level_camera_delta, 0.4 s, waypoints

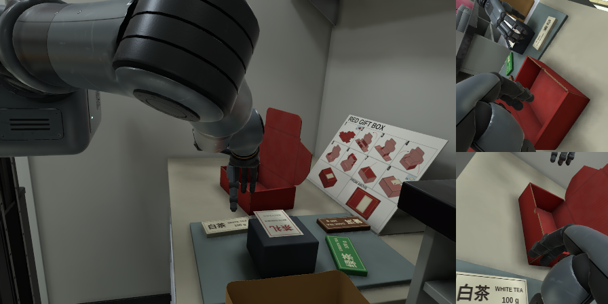R 37 304 671, 0 100 1, 17 -1 99, 88, tips 16 -6 123, 28 99 125, 6 99 124, -17 99 121. L 4 243 1079, 36 93 9, -24 0 97, 96, tips 17 12 122, 29 -105 124, 6 -107 125, -18 -104 121. Base. Camera 1275, 1 27 96, 100 -5 0

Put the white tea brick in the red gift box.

R479518506500445500499t500500500i500500500m500500500r500499500 L496495504502502495499t500501500i500500501m500499500r499497499 B500500500
